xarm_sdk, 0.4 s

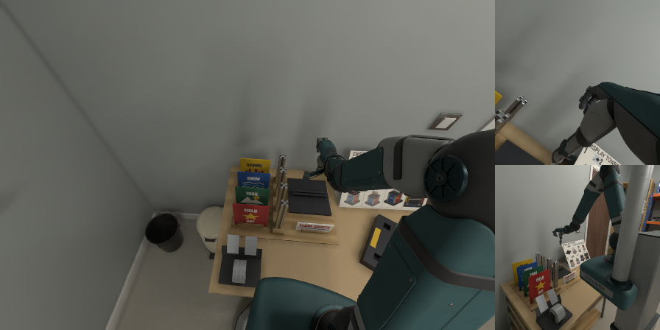R 579 97 377, 45 6 -89, 88 16 46, 63, tips 15 -12 123, 22 66 96, 5 67 101. Base. Head 18 50. Camera 14 197 937, 61 20 -77, 30 -95 0
arm.set_servo_cartesian([579.3, 96.7, 377.4, 152.9, 1.3, 99.6])
arm.set_gripper_position(560)
arm.move_thumb(15.3, -11.8, 123.1)
arm.move_index(22.2, 65.8, 95.8)
arm.move_middle(4.8, 67.0, 101.4)
base.move(0.0, 0.0, 0.0)
head.move(17.8, 49.9)

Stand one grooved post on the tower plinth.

arm.set_servo_cartesian([579.7, 96.1, 378.3, 152.8, 1.3, 99.5])
arm.set_gripper_position(561)
arm.move_thumb(15.2, -12.0, 123.4)
arm.move_index(22.3, 65.1, 95.0)
arm.move_middle(4.8, 66.1, 100.6)
base.move(2.7, 0.1, 3.5)
